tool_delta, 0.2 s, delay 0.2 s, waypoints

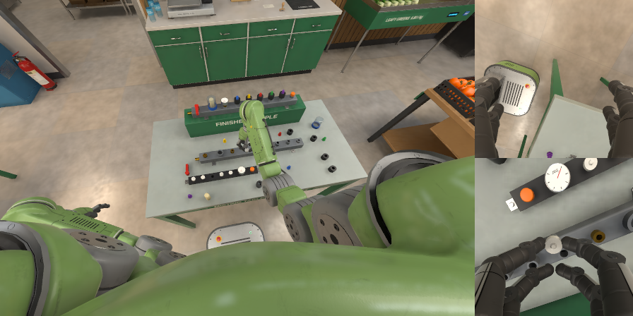R 54 701 440, -1 100 -1, -98 0 22, 16, tips 18 -16 147, 18 16 147, -18 9 144, -18 -8 144. L -521 674 60, 0 100 0, -50 0 87, 126, tips 18 74 147, 18 -74 147, -18 -74 147, -18 74 147. Base. Head -10 62. Camera 1642, 0 88 47, 100 0 0

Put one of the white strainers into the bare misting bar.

R431427500500499500485t500506498i500494499m500501501r500499501 L500499500499501501500 B499500500 E500500
